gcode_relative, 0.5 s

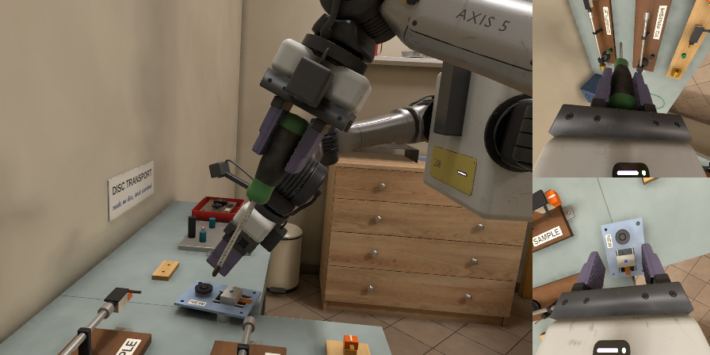R 524 233 98, 55 -14 -82, -24 -97 0, 58. L 453 415 293, 42 -3 -91, -87 29 -41, 29. Base. Camera 461 836 350, 1 -98 -20, -100 -3 5

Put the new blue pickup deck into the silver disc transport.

T1 G91 G1 X-1.3 Y-1.1 Z-31.3
T2 G91 G1 X0.0 Y0.0 Z0.0 A0.0 B0.0 C0.0 S0.4
